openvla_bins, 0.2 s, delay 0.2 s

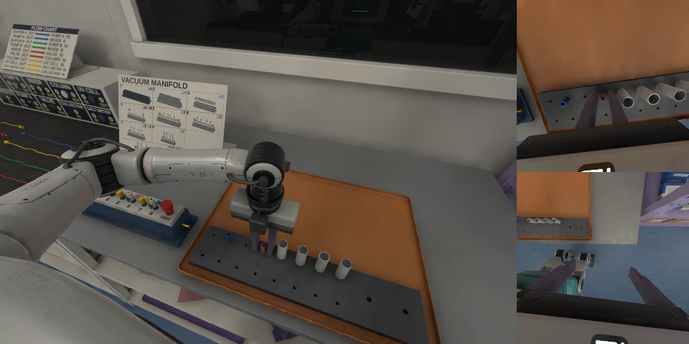R 389 106 75, 0 74 67, 89 30 -34, 128. L 12 180 533, 0 74 67, 94 22 -24, 26. Base. Head 27 42. Camera 534, 0 -74 -67

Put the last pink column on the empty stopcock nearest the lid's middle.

128 128 128 128 128 128 255 128 128 128 128 128 128 0 128 128 128 128 128
